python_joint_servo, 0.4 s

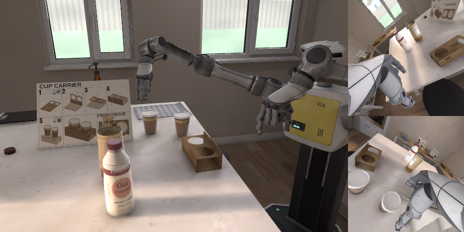R joints 91 77 -63 59 117 -85 -37, 693 -514 200, 0 0 -100, 71 70 0, 104, tips 9 -11 133, 25 111 135, 6 113 135, -11 113 131. L joints 103 66 -66 118 86 -79 62, 608 120 217, 0 0 -100, -95 30 0, 53, tips 11 -3 134, 16 -98 136, 7 -47 80, -11 -44 71. Torso joints 585. Base. Camera 1289 545 540, -54 -76 -35, -81 58 -1
right.servo_j([1.596, 1.348, -1.098, 1.033, 2.046, -1.485, -0.640])
right.gripper.move(0.104)
right.move_thumb(0.009, -0.011, 0.133)
right.move_index(0.025, 0.111, 0.135)
right.move_middle(0.006, 0.113, 0.135)
right.move_ring(-0.011, 0.113, 0.131)
left.servo_j([1.792, 1.147, -1.158, 2.065, 1.508, -1.378, 1.075])
left.gripper.move(0.053)
left.move_thumb(0.011, -0.003, 0.134)
left.move_index(0.016, -0.098, 0.136)
left.move_middle(0.007, -0.047, 0.080)
left.move_ring(-0.011, -0.044, 0.071)
torso.move(0.585)
base.move(0.000, 0.000, 0.000)

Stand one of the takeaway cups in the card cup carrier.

right.servo_j([1.526, 1.417, -1.150, 1.222, 2.086, -1.341, -0.588])
right.move_index(0.026, 0.112, 0.135)
left.move_index(0.016, -0.098, 0.135)
